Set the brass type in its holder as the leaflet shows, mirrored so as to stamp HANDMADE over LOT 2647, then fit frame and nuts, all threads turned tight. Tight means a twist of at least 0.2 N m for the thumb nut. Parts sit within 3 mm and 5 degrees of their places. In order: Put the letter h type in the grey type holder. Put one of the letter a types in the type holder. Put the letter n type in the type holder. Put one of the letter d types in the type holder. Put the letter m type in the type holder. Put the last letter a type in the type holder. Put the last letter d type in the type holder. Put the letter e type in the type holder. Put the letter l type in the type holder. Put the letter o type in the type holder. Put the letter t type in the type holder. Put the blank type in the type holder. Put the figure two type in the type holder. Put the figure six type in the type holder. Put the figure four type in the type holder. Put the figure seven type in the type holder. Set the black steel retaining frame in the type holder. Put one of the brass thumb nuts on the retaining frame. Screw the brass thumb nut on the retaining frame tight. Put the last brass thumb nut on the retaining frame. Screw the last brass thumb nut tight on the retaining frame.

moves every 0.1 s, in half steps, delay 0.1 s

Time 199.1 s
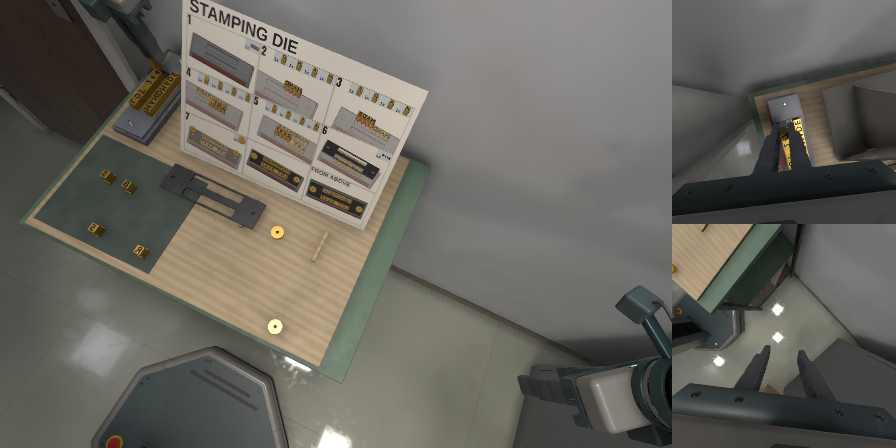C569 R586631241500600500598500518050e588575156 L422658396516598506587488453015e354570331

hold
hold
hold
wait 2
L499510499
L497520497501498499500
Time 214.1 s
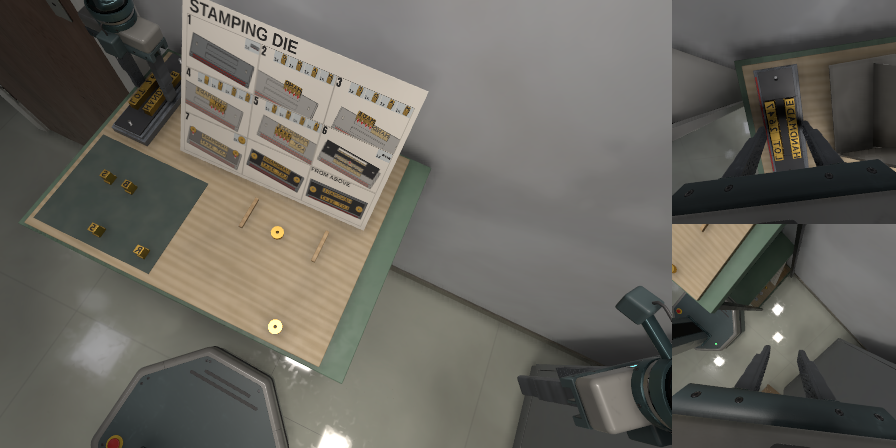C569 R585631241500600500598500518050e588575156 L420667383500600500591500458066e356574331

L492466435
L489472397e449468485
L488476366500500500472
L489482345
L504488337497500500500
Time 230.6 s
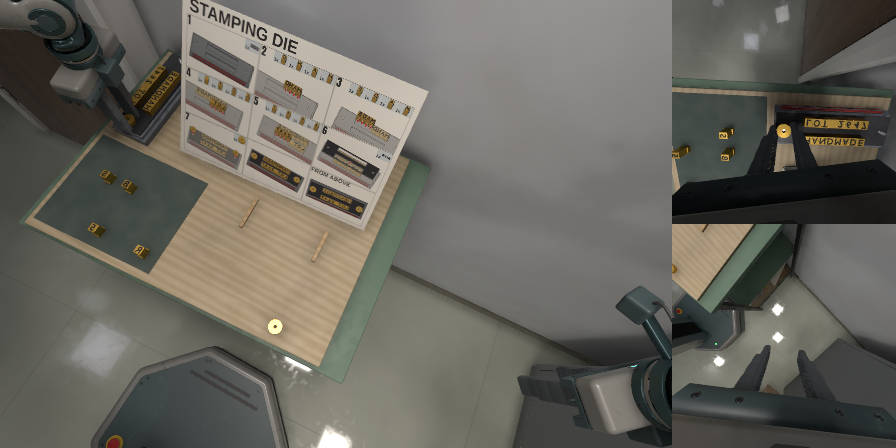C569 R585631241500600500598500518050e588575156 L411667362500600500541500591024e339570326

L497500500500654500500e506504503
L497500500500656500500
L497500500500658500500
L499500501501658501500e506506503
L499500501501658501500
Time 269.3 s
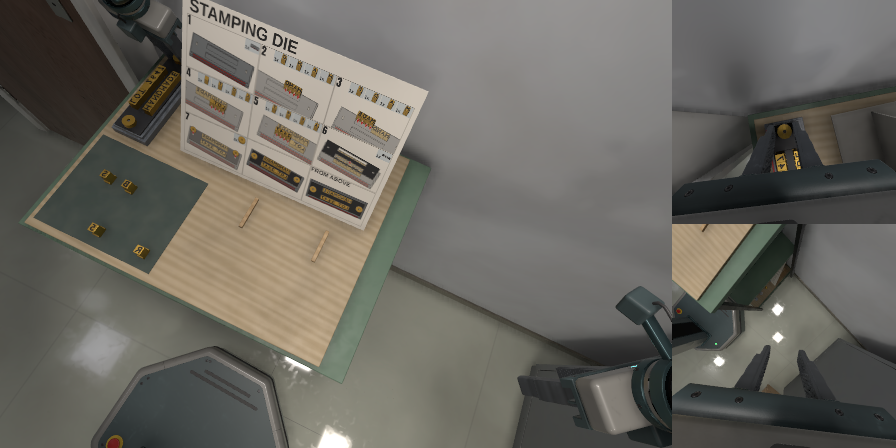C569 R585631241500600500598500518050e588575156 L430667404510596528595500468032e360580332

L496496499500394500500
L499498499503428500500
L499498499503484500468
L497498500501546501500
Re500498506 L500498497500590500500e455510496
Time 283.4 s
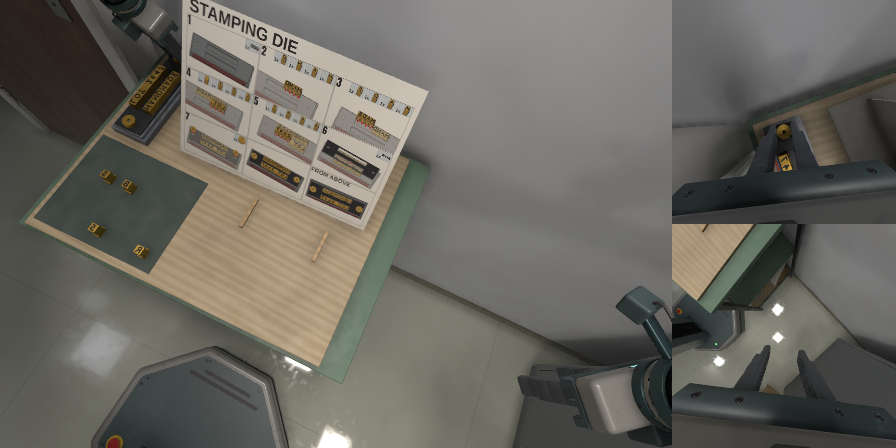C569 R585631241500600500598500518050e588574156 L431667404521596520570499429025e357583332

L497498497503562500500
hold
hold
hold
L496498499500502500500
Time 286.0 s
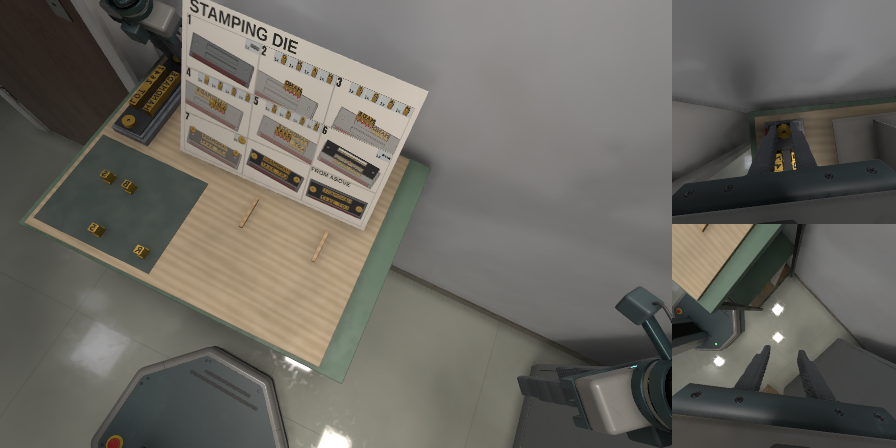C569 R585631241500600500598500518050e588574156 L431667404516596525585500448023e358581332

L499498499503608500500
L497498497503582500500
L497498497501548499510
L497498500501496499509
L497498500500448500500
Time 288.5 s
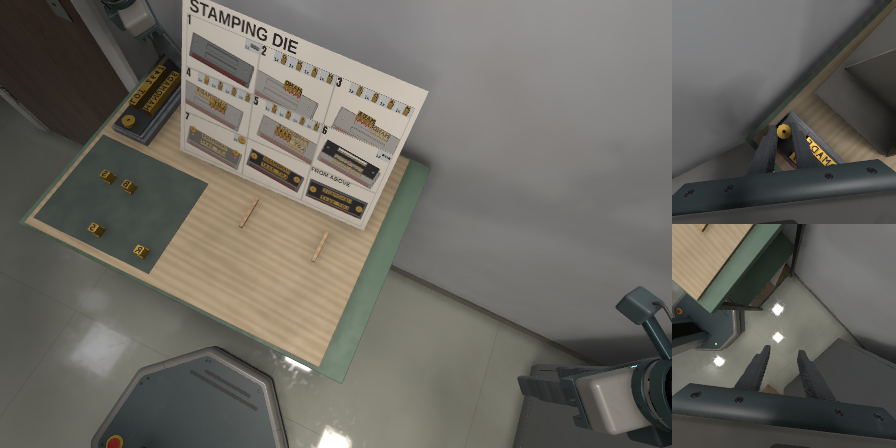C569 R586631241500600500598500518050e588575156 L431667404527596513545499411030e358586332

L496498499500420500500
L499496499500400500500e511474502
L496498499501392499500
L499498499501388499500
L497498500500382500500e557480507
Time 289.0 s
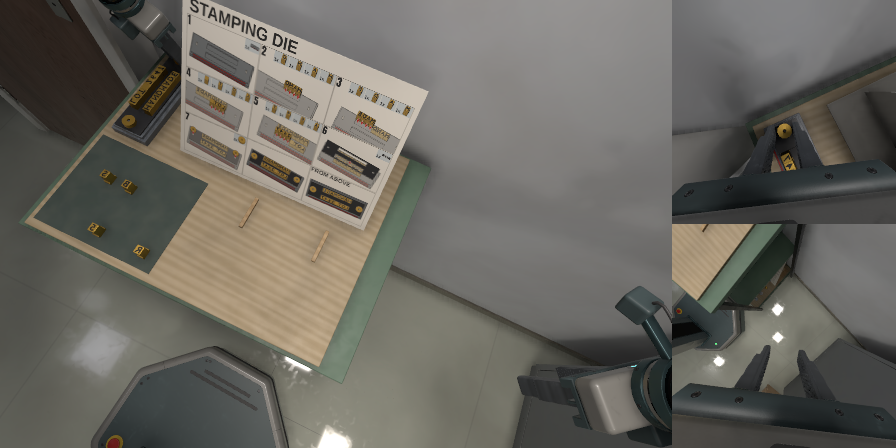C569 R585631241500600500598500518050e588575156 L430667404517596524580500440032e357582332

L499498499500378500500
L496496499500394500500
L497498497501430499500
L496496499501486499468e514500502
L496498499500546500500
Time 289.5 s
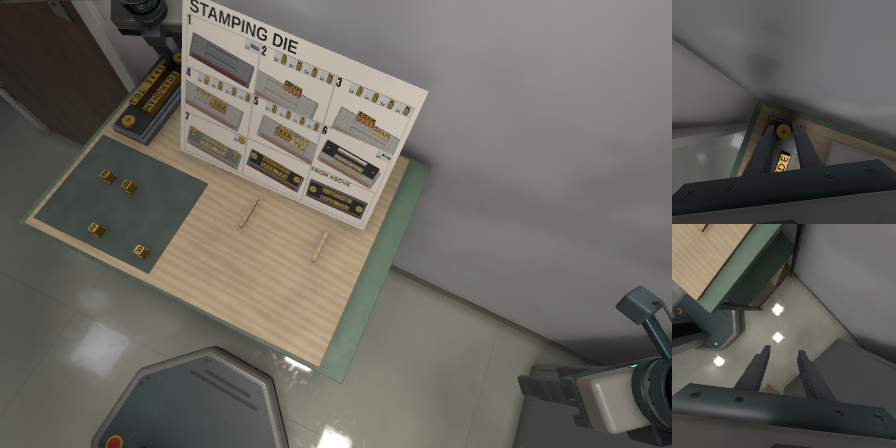C569 R586631241500600500598500518050e588575156 L430667404497596529599500511032e367579333

L499498499500590500500
L499498499500610500500e450512495
L499498499500614500500
L499498499501614499500
L499498499501612499500
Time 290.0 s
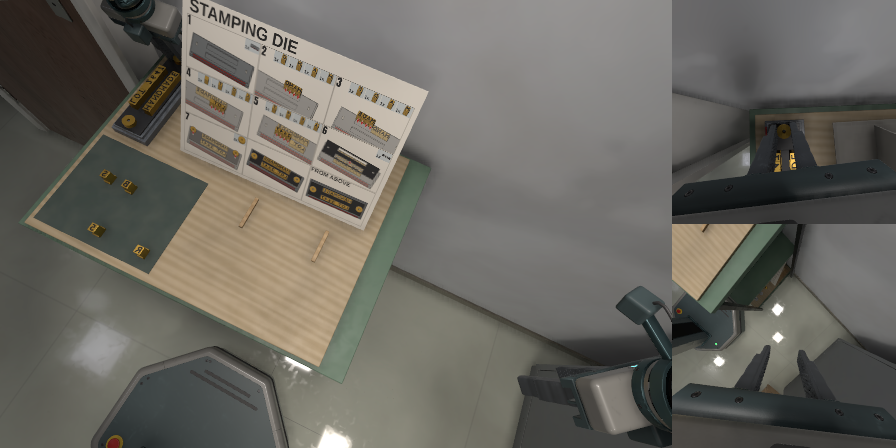C569 R585631241500600500598500518050e588575156 L430667404512596527592500460023e360580332

L499498499503610500500
L499498499503594500500e513526501
L499498499501562499500
L499498499501532499500
hold
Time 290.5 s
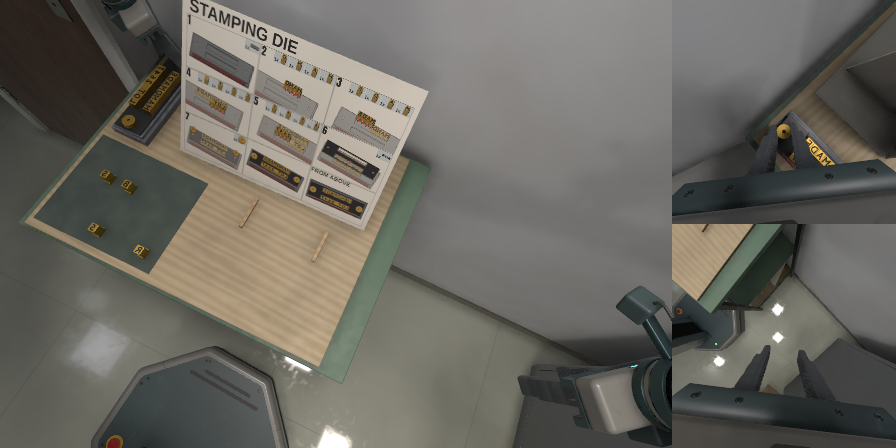C569 R585631241500600500598500518050e589574156 L431667404526596512544499410023e358586332

hold
hold
hold
L497498500501466499510
L496498502501434499509
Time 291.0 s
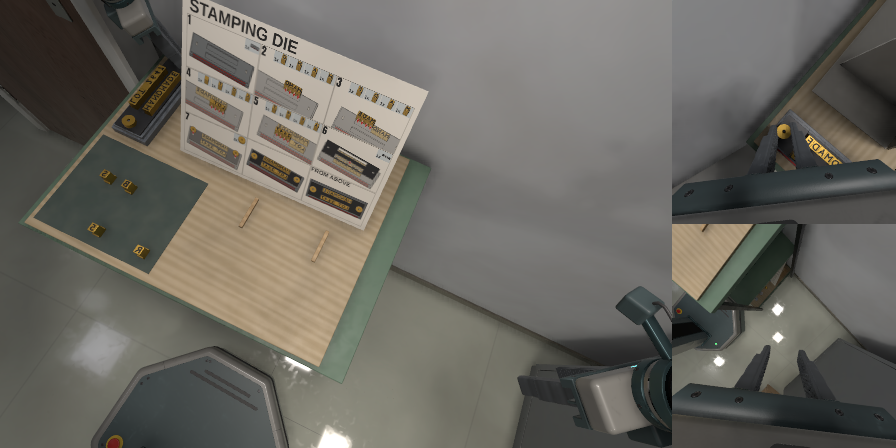C569 R585631241500600500598500518050e588574156 L431667404527596512541500409023e358586332

L494498500501408499500
Re500500508 L496498499500396500500e514474502
L499496499500390500500
L499496499500386500500
L499496499500380500500
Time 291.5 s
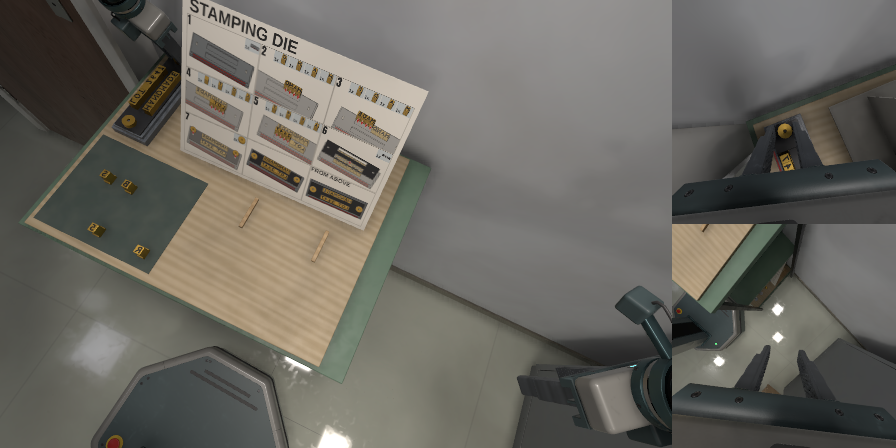C569 R585631241500600500598500518050e588574156 L430668404516596524584500445032e358582332

L497498497500378500500e574488509
L496498499501406499500
L497496500503448500468
L497498500501512499500
L499498499500566500500
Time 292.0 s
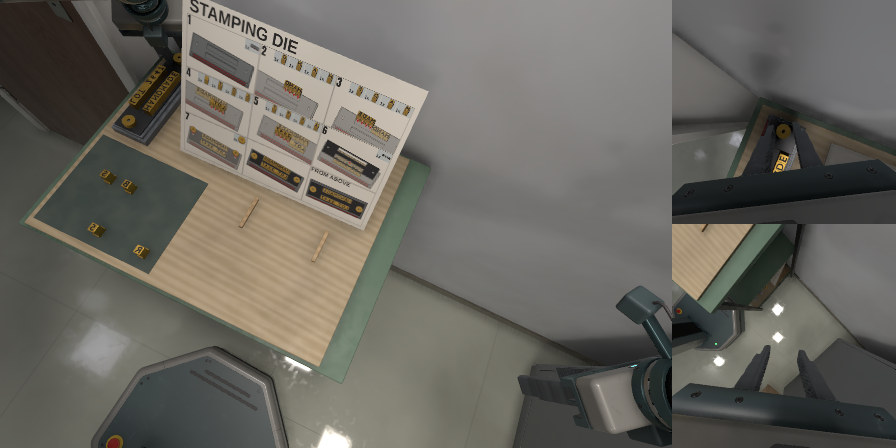C569 R586631241500600500598500518050e588574156 L430667404497596529599500511026e367579333

L499498499500600500500e450514495
L499498499500614500500
L499498499500616500500
L500498497501614499500e474522495
L499498499503610500500
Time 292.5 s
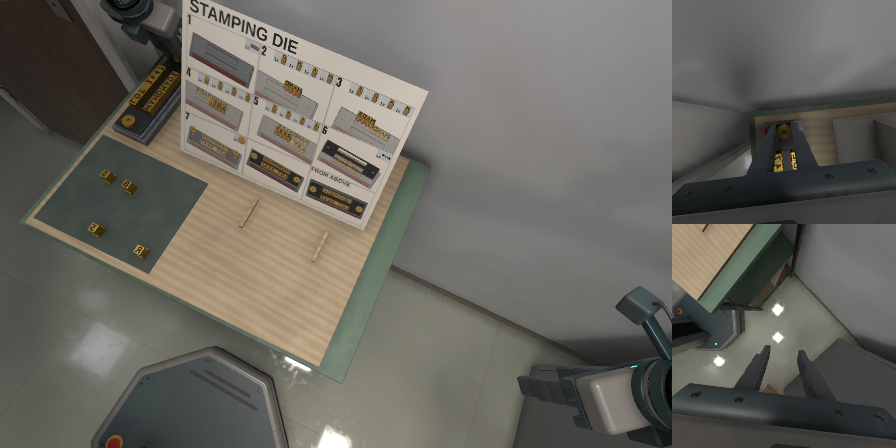C569 R585631241500600500598500518050e588574156 L431667404515596524585500448025e358582332

L497498497503608500500
L497498497503582500500
L497498497503548500510
L497498500503496500507
L497498500500448500500e500488500
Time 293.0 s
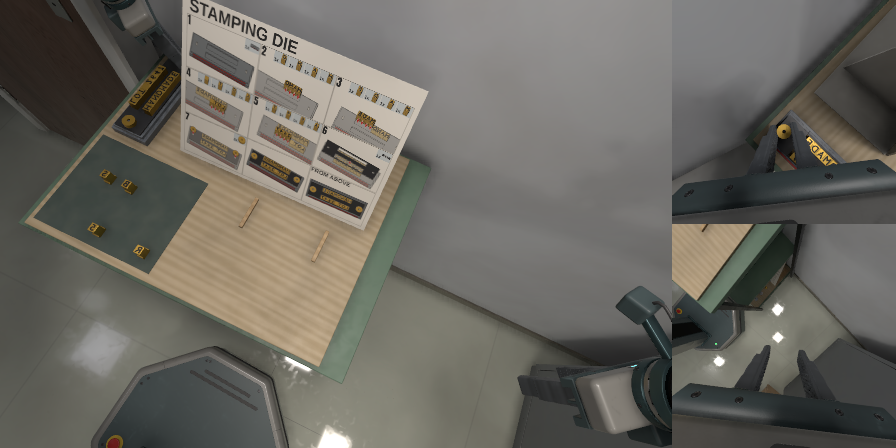C569 R586631241500600500598500518050e588574156 L431667404527595513544500410035e357586332

L497498500500416500500
L497498500500398500500
L497496500500392500500e530472506
L499498499500386500500
L496498499500380500500
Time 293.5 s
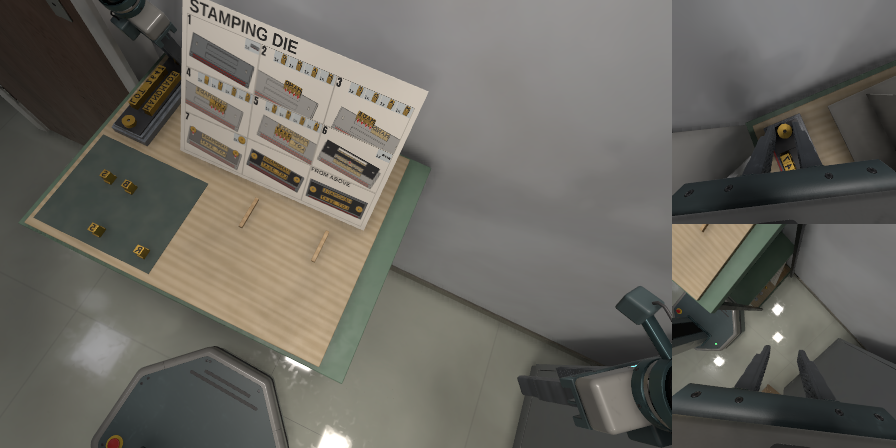C569 R585631241500600500598500518050e588574156 L430667404515596525586500449032e359580332

L497500497501376499500
L496498499503400500500e564494508
L499496499503438500468
L499496499500498500500
L499496499500556500500
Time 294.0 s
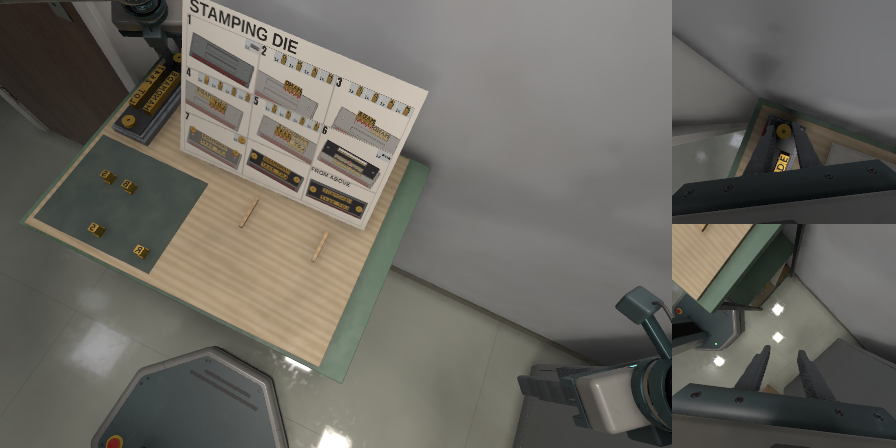C569 R586631241500600500598500518050e588574156 L430668404497595530599500510024e367579333

L499496499500596500500e450510495
L499496499501614499500
L499496499501616499500
L499496499501614499500
L499496499501612499500e490524499
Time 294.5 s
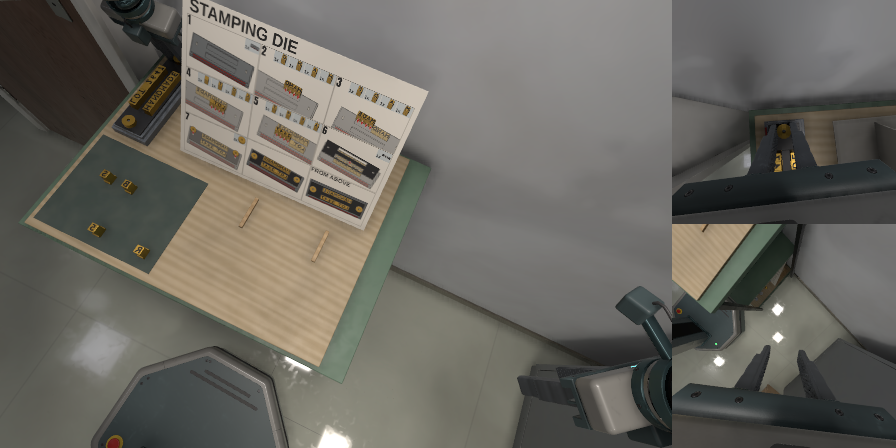C569 R585631241500600500598500518050e588574156 L430668404515596525587500450023e358582332

L499496499501610499500
L499496499501588499500
L499496499501556499510
L497496500501506499509
L497498500501456499500
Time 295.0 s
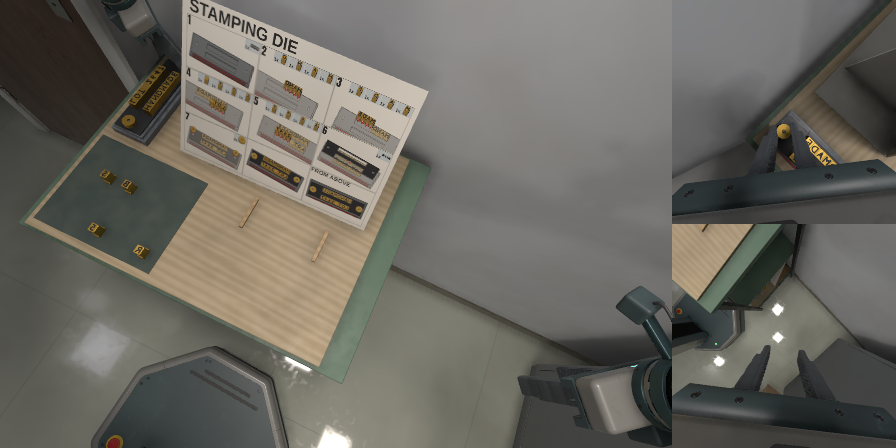C569 R586631241500600500598500518050e588573156 L431668404526596513545500411033e358585332

L497498500500420500500
Re502502507 L499498499500402500500e510474504
L499498499500394500500
L499498499500388500500
L497498497500382500500e553480508
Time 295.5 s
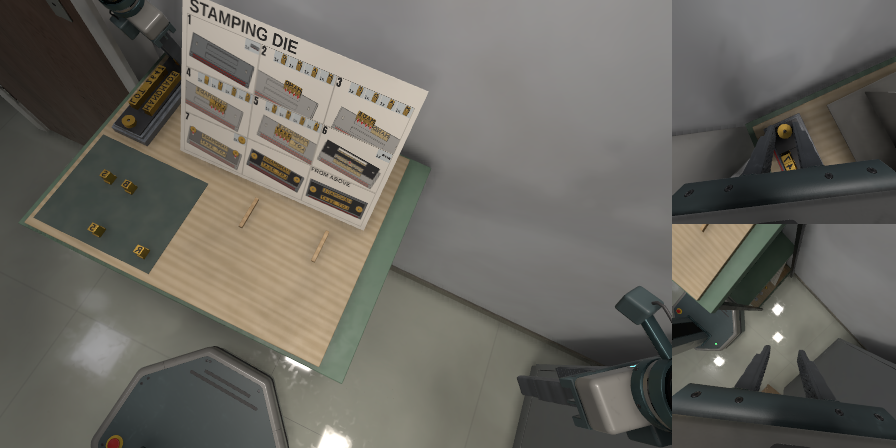C569 R585631241500600500598500518050e588574156 L430668404516596525584500446032e359581332

L496498499500376500500
L496496499503394500500
L497496500503428500500
L497498497500486500468
L496498499500546500500e479502499
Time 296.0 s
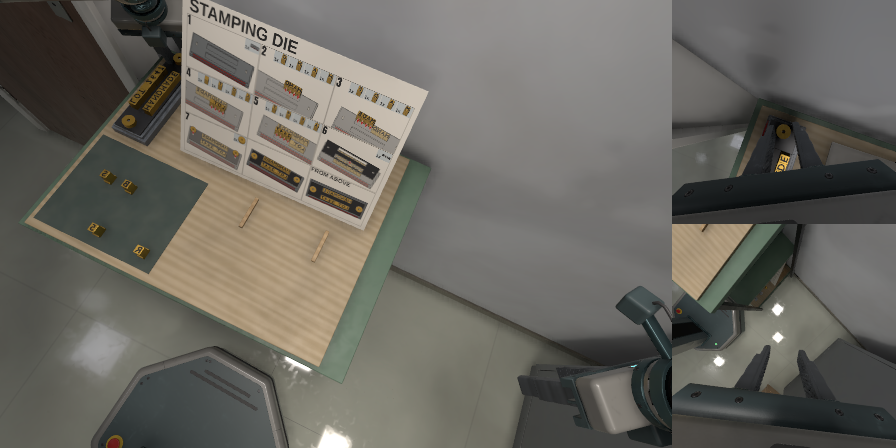C569 R586631241500600500598500518050e588574156 L430668404497595530599500511032e368579333

L499498499500590500500
L499498499501610499500
L500498497500616500500
L500498497500614500500e466526493
L498498496500612500500
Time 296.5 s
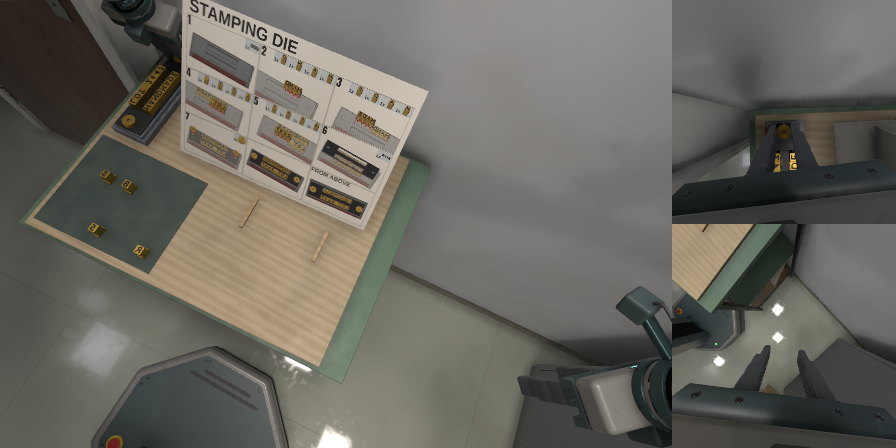C569 R585631241500600500598500518050e588574156 L430668404514596526588500453025e358581332

L497498497501610499500
L497498497501594499500e508526500
L497498497501562499500
hold
hold
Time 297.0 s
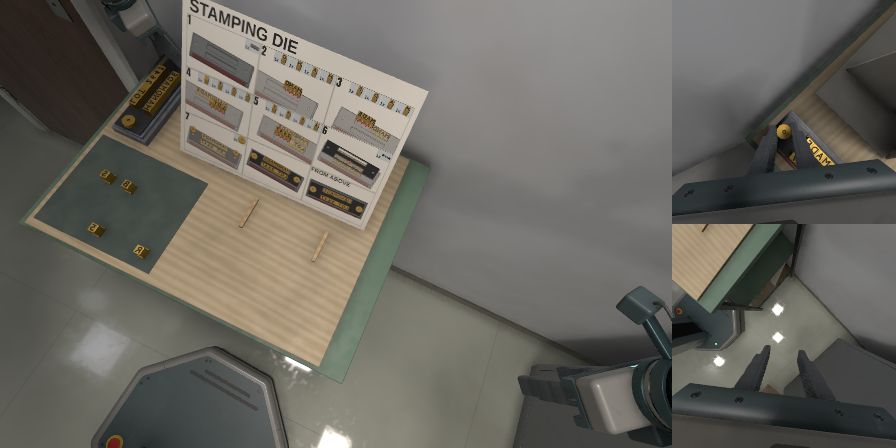C569 R586631241500600500598500518050e588574156 L431668404527595513544499410025e358585332

hold
hold
hold
L494498500501468501510
L494498500501434501507
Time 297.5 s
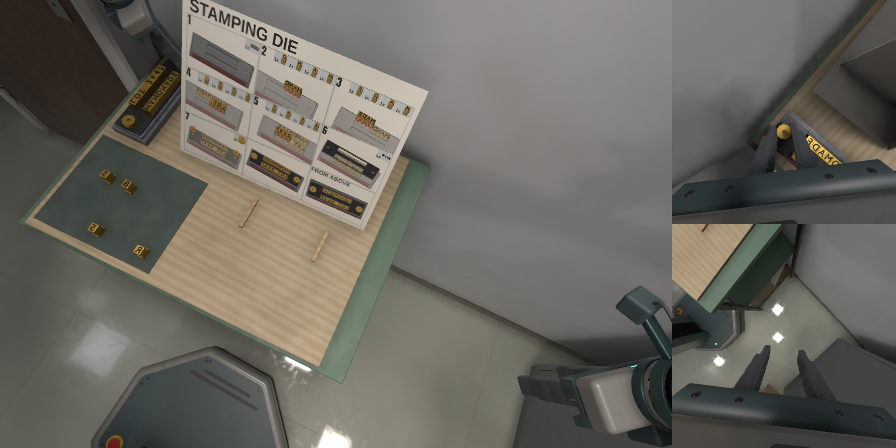C569 R586631241500600500598500518050e588574156 L431668404527595512542499409025e357585332

L497498500500408500500e504474501
L499496499500396500500
L499498499500390500500
L499498499500386500500
Re500498506 L497498500501380499500e561482508
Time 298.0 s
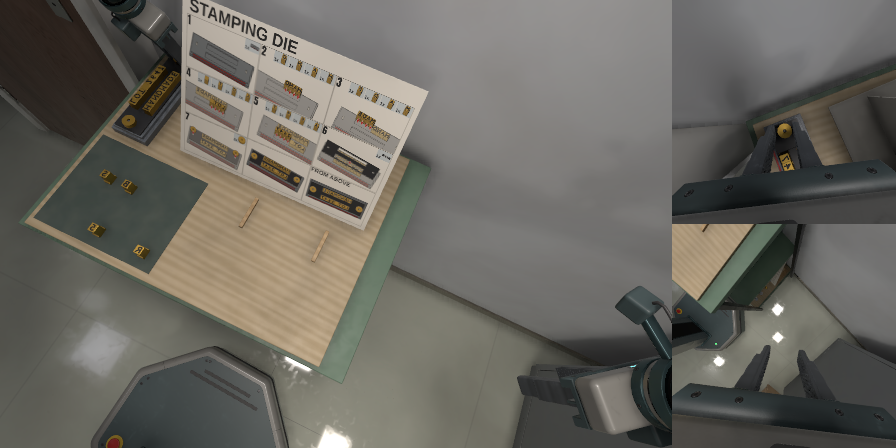C569 R585631241500600500598500518050e588574156 L430668404516596524584500445032e358581332

L496496499501378499500
L496496499501406499500
L496496499500448500468
L497498500500512500500
L499498499500566500500e467506497
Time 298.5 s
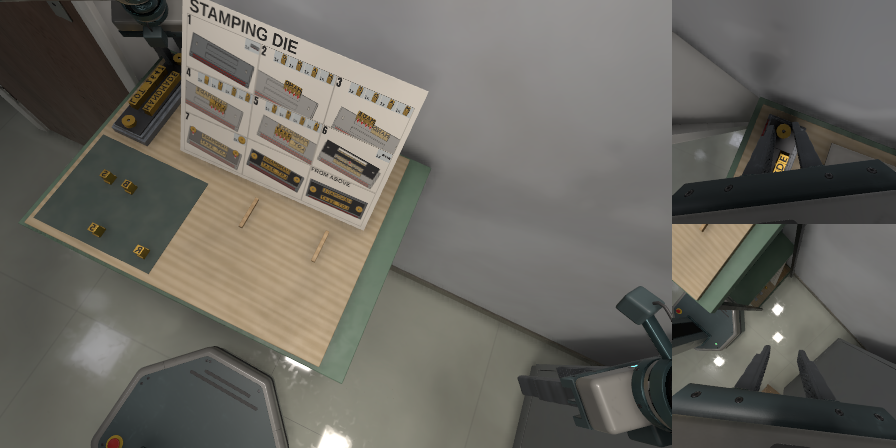C569 R586631241500600500598500518050e588574156 L430668404497596529599500512024e367578333

Re502502507 L499498499500600500500
L499498499501614499500
L499498499501616499500
L499498499503614500500
L499498499503610500500e487528496
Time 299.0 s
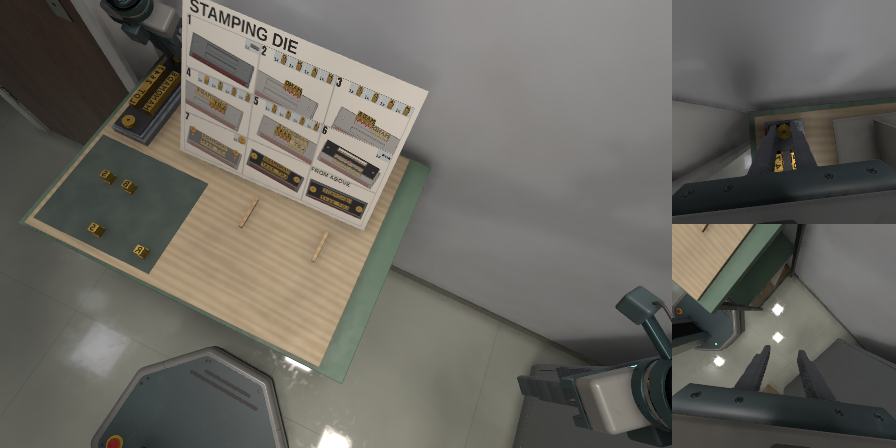C569 R585631241500600500598500518050e588574156 L431668404516596525585499448023e358581332

L497498497503608500500
L497498497501582499500
L497498497501548499510
L497498500501496499509
L497498500503450500500
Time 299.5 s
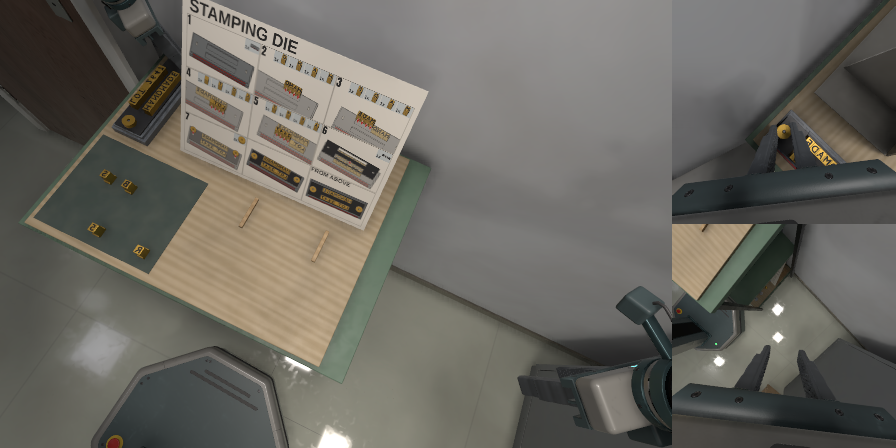C569 R586631241500600500598500518050e588574156 L431668404527596513545499411025e358585332

L497498500501416501500e504476501
L499498499500398500500
L497498500500392500500e528470505
L499498499501388499500
L497498500501382499500
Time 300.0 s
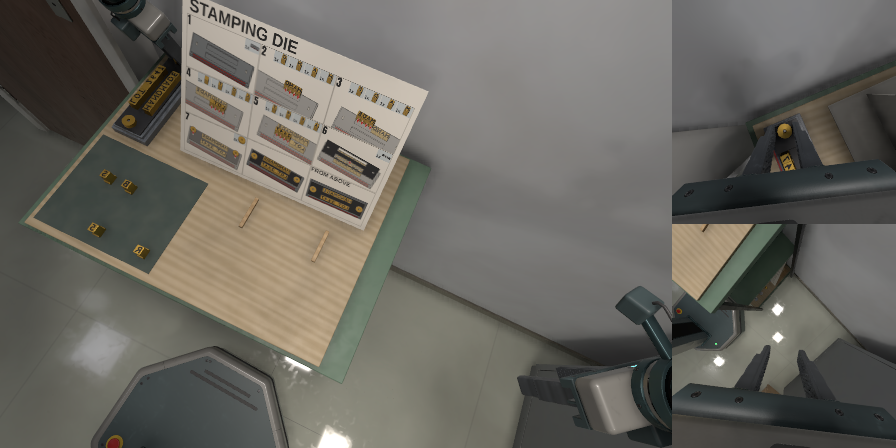C569 R585631241500600500598500518050e588574156 L430668404517596524582500443032e358581332

L496496499500376500500e571488506
L496496499500398500500
L497496497500436500468
L497498497500498500500
L499498499501556499500e472502495
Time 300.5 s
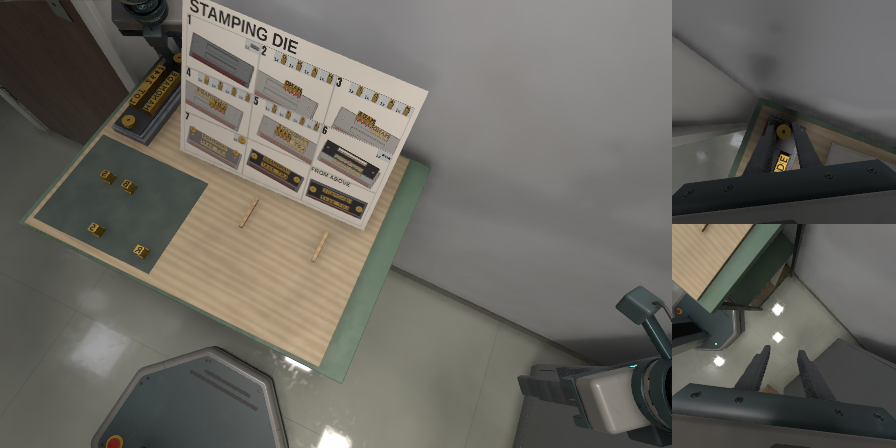C569 R586631241500600500598500518050e588574156 L430668404497596529599500511025e368578333

L499498499501596499500
L499498499501612499500
L499498499500616500500
L498498496500614500500e472524495
L498498496500612500500
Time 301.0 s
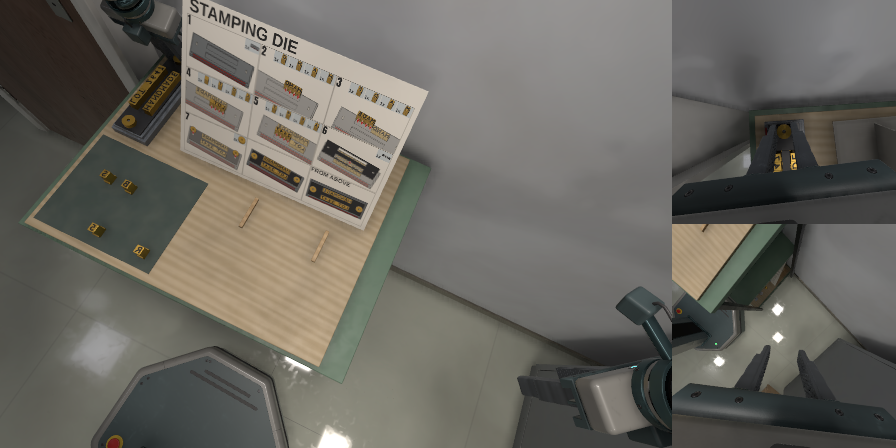C569 R585631241500600500598500518050e588574156 L430668404515596525587500451025e358581332

L497498497503610500500
L497498497503588500500
L497498497501556499510
L496498499501506499507
L497498500501458501500
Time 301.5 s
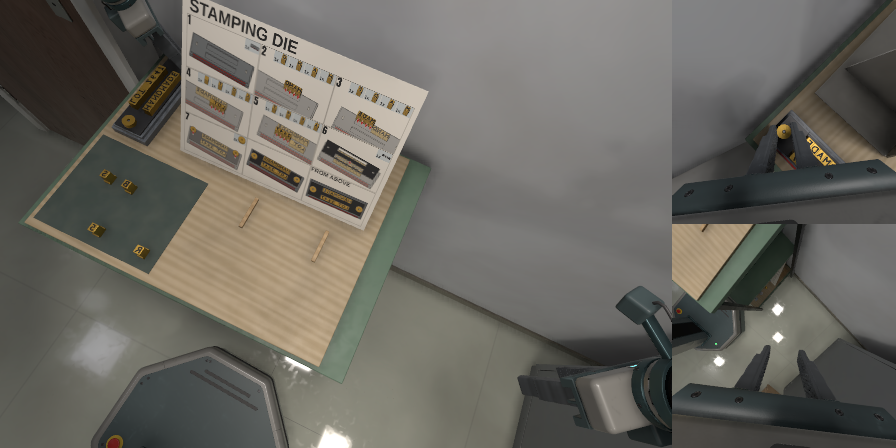C569 R586631241500600500598500518050e588574156 L431668404527595513544499410035e357585332

L497498500501422501500e506472503
L500498500500402500500
L499498499501392499500
L499498499501388499500
L496498499500382500500
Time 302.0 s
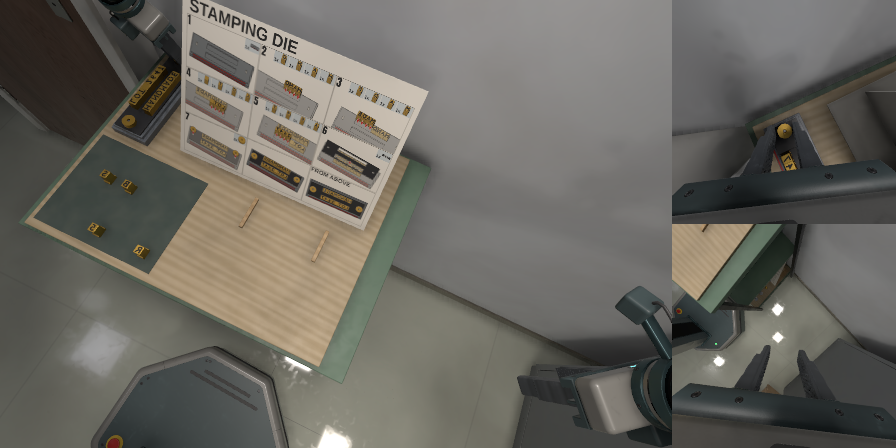C569 R585631241500600500598500518050e588574156 L430668404518596524580500440032e358580332

Re500498506 L497498500500376500500e574486509
L496498499500392500500
L499496499501428499500
L497496497501486499468
L497496500500546500500
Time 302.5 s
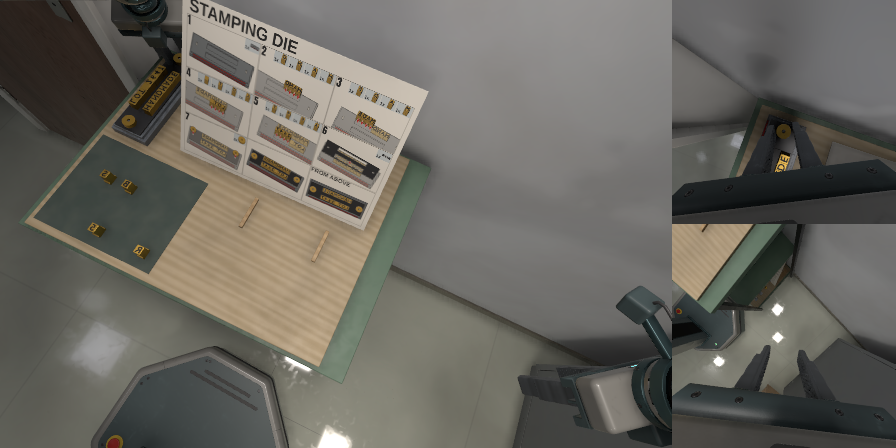C569 R586631241500600500598500518050e588574156 L430668404497596529600500509032e368578333

L499498499500590500500e453510494
L499498499500610500500
L499498499503616500500
L499498499503614500500
L499498499503612500500e483528498
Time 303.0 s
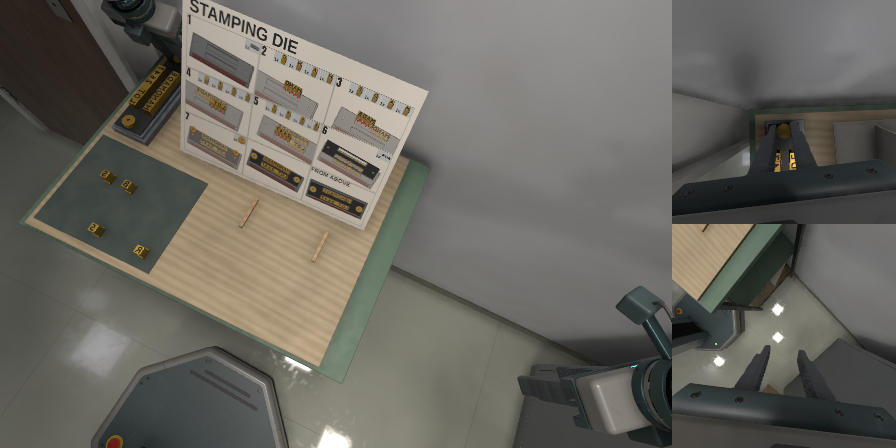C569 R585631241500600500598500518050e588573156 L430668404512596527592500460023e360579332

L499498499501610499500
L499498499501594499500
L499498499501562499500
hold
hold
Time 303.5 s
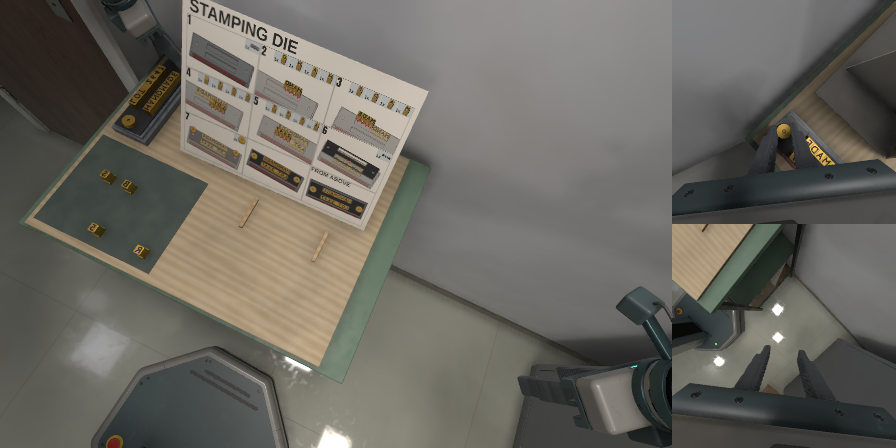C569 R586631241500600500598500518050e588574156 L431668404526596513546499411023e358585332

hold
hold
hold
L497498500500468500510
L496498502500434500509
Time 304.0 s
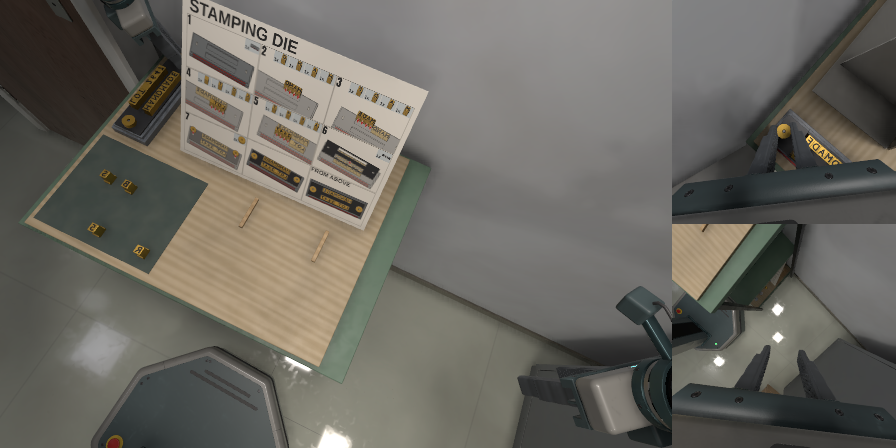C569 R585631241500600500598500518050e588574156 L431668404527596513544500410023e358585332

L496498502500408500500
L496498502500396500500
L496498502500390500500
L497498497500386500500e543478507
L497498497500380500500
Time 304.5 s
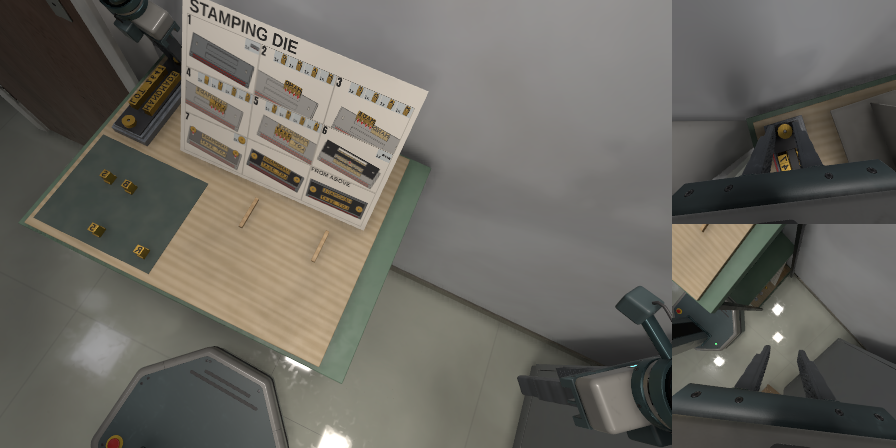C569 R585631241500600500598500518050e588574156 L430668404514596525588500452032e358582332

L497498497501378499500
L497496497503406500500
L497496497501448501468
L497498500500512500500e501500501
L499498499500566500500
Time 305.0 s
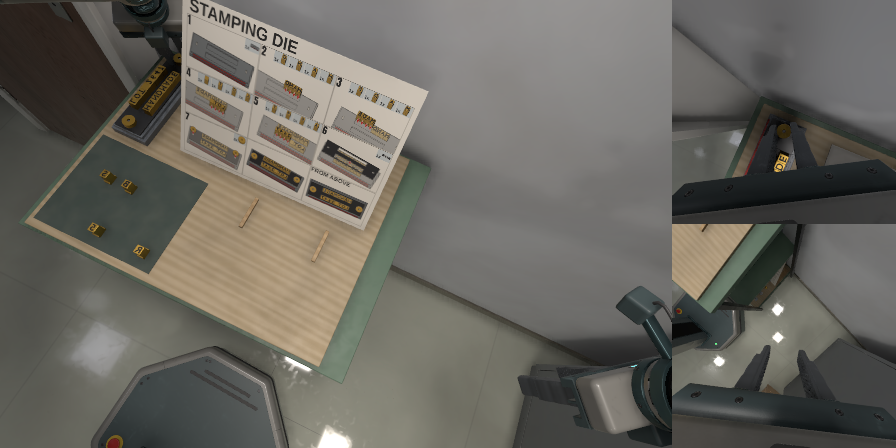C569 R586631241500600500598500518050e588574156 L430668404497595529599500512024e367579333

L499498499500602500500
L499498499500614500500
L497498497500614500500e460518493
L498498496501612499500
L497498497503610500500
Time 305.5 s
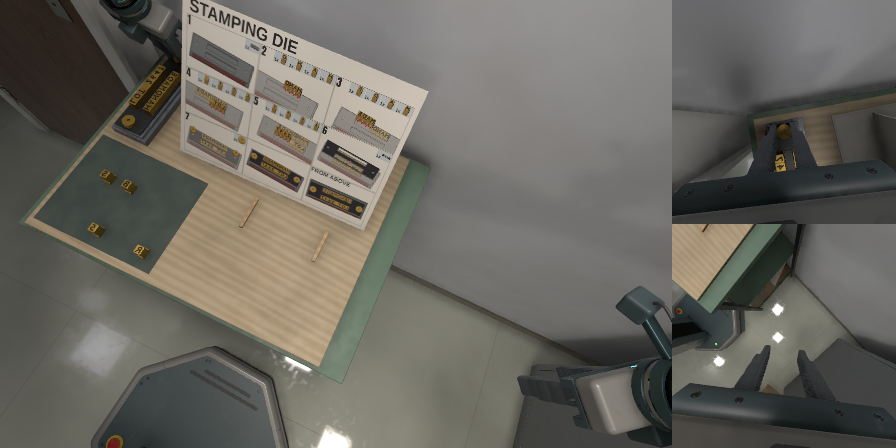C569 R585631241500600500598500518050e588574156 L431668404517596523581500442023e358582332

L497498497503608500500
L497498497501584499500
hold
hold
hold
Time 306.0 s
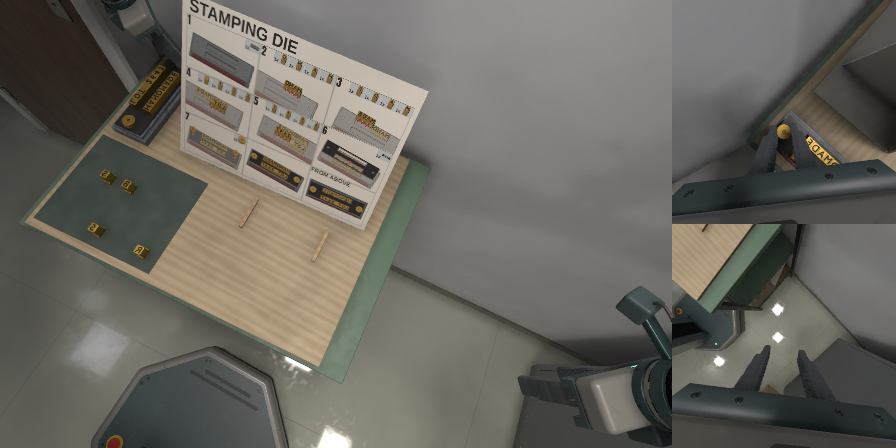C569 R586631241500600500598500518050e588574156 L431668404527595512542500409023e358586332

hold
hold
L496498499500468500510e501490501
L494498500500434500509
L494498500500406500500
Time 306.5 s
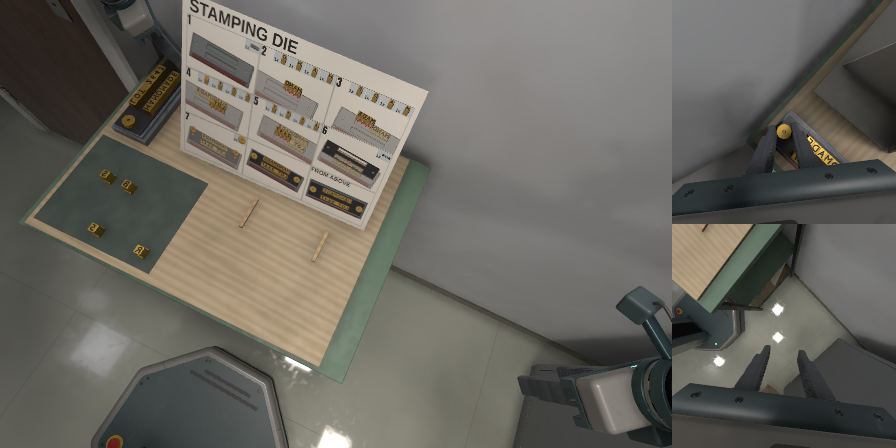C569 R585631241500600500598500518050e588574156 L430668404525596516553500415032e357585332

Re502502507 L497498500500394500500e516472504
L499498499500390500500
L499498499500386500500
L499498499500380500500e563482509
L496498499501380499500
